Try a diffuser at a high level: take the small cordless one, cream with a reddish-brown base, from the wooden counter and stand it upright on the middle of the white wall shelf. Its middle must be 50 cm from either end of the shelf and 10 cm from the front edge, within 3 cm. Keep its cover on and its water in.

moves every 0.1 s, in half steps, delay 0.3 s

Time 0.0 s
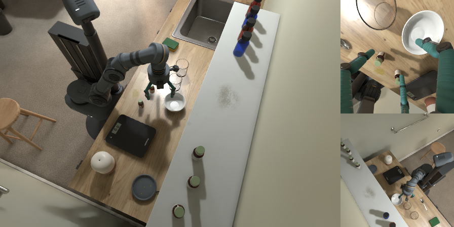C566 R494722382501600500592500462128e445681386

hold
R500494500e500494500
R500480500e500480500
R500464500e502466501
R500454500e506462502
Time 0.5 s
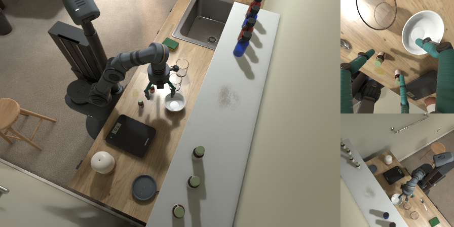C566 R494722382501600500592500462128e445681386

R500452500e508462506
R502458501e505462504
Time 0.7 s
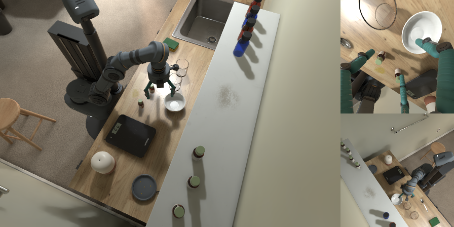C566 R494718382501600500592499462128e445677386

R502470501e493458495
R501486498e492474492
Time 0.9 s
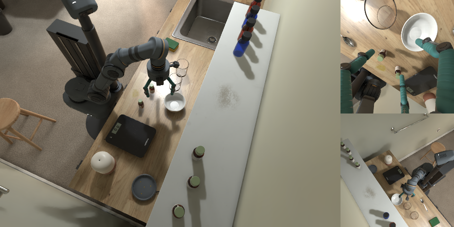C566 R494712382501600500592499462128e446673386

Re497494497
hold
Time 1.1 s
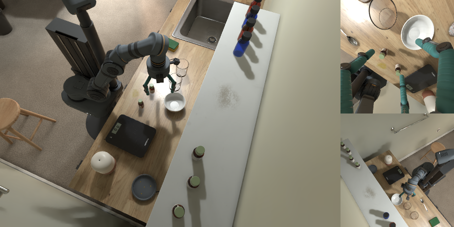C566 R494709382501600500592499462128e446670386

R499500502
hold
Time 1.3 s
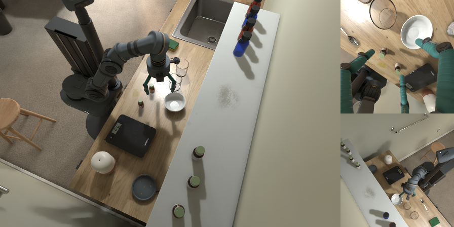C566 R494708381501600500592500462128e445667385

hold
R498500495497496501500
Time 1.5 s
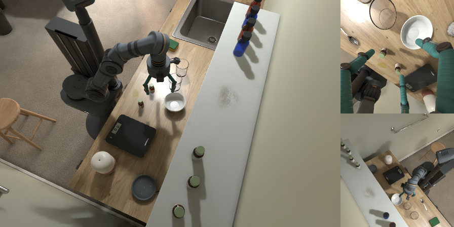C566 R494708382501600500592500462128e445667386

R491498490493490501500
R484496482490484502500
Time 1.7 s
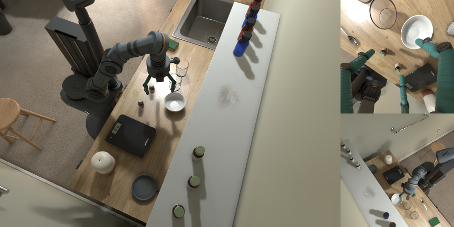C566 R494708382501600500592500462128e445667385

R479496474487480501500
R474498465482476501500
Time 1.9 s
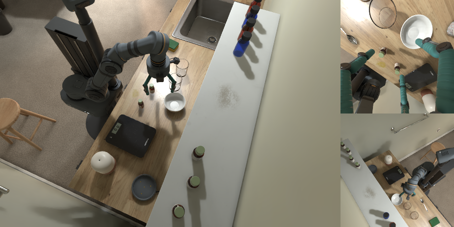C566 R493708381500600498594499465128e444667386

R466498457481472503500
R461498453481470505500
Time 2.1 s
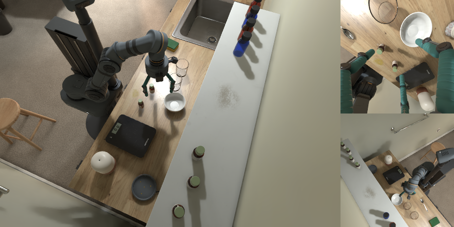C566 R492708379500600494595499470128e443666386

R459498448479472504500
R455498446479472504500
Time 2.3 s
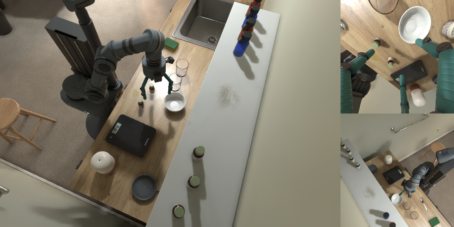C566 R488708375500599487598497480128e439664386

R452500443481470505500
R450502438481470505500
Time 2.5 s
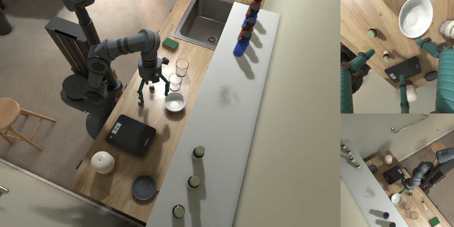C566 R484707369500598480600498492128e433661385

R447502434480472502500
R444502433480472502500
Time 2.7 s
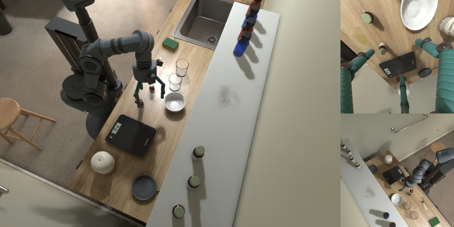C566 R477707361502595470600500506128e421658383

R442502432481470505500
R442504428481470505500
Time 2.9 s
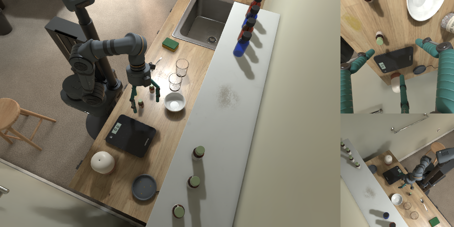C566 R472708354505593463598501517128e412657381

R440504427481472505500
R447504436483476504500
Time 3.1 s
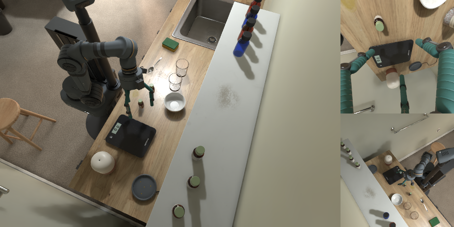C566 R467708348508590458597504526128e407656379

R457502447486482503500e437506475
R462502451488482503500e439502455
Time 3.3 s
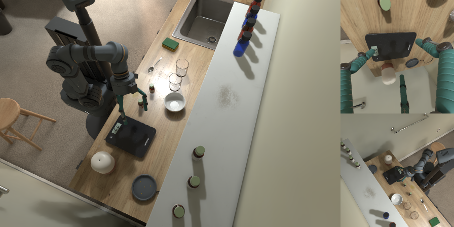C566 R460709340512587452593507537128e397656377

R456502445486478503500e428500444
R448504437484476502500e416500452
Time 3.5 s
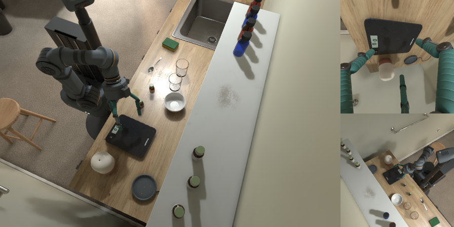C566 R455709334515584448589511544128e388657375

R445504435481474503500e410500466
R444504433481472503500e405500484
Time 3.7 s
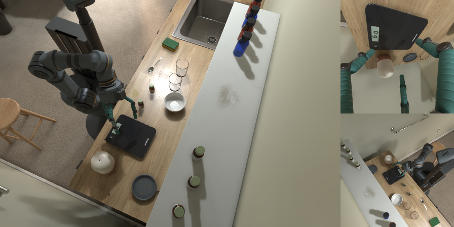C566 R450709328518582445585515550128e381657371

R444502433481470503500e404500501
R443502435481470503500e410502518
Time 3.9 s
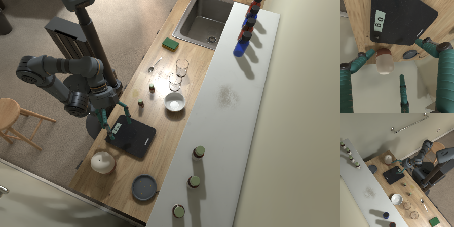C566 R444710321523578441580519557128e372657365

R449502441484472502500e425500529
R457502447486476503500e440498533
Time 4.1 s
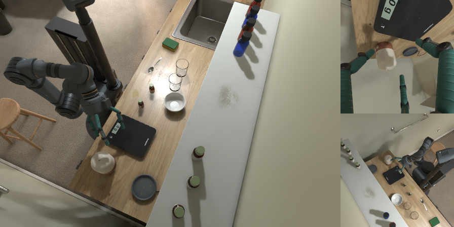C566 R437710311530572438571527565128e356657364

R465500459488482502500e462498528
R477500473491488501500
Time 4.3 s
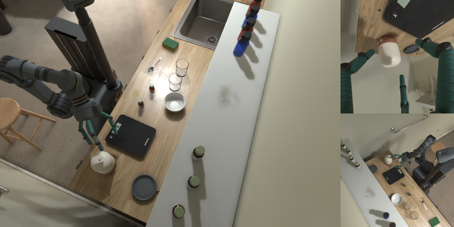C566 R432711306535569437565531570128e351657365

R489500485496494500500
R496500494498498499500
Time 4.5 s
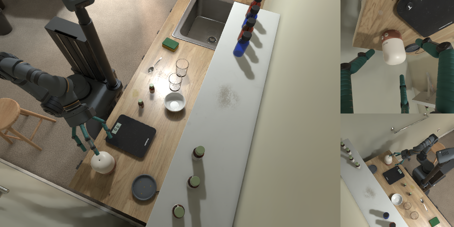C566 R427711300540566436557536574128e343657370

hold
hold
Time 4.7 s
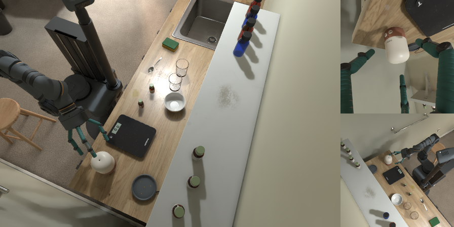C566 R425711299542565436555538574128e342657372

R505506493
R511516483
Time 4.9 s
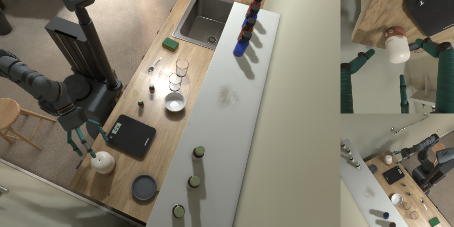C566 R425711298542564436555538574128e342657372

R520526474
R526534465
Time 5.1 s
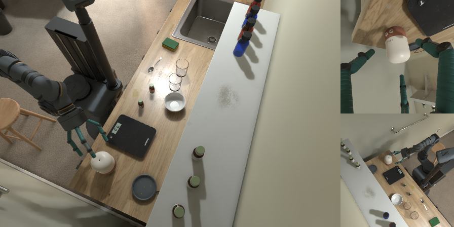C566 R425711298542564436555538574128e342657372

R531540459
R531544457
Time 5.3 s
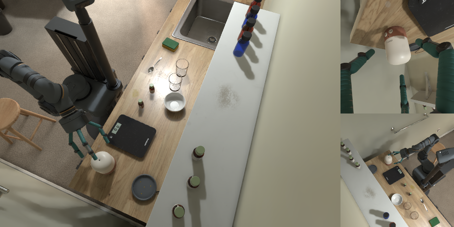C566 R427713296542564436555538574128e344657371

R526538463500500500500
R519530471e528508475
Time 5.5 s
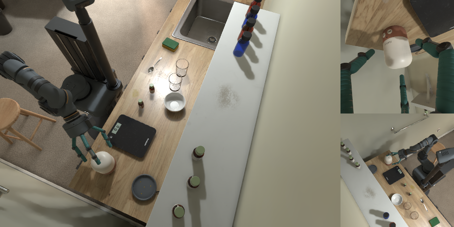C566 R430717292542564436555538574128e348656369

R514520478e519512480
R508514486
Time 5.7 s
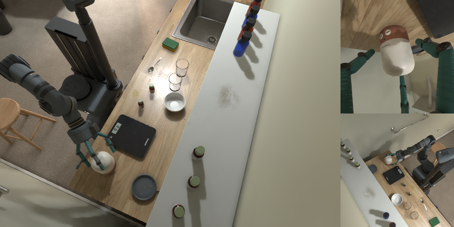C566 R433722287542565436555538574128e354656365

R508508492
hold
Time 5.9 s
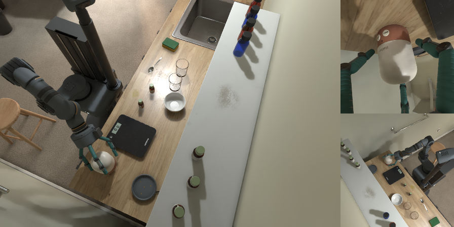C566 R435725284541565436555538574128e358657362

hold
R500498500500500500467
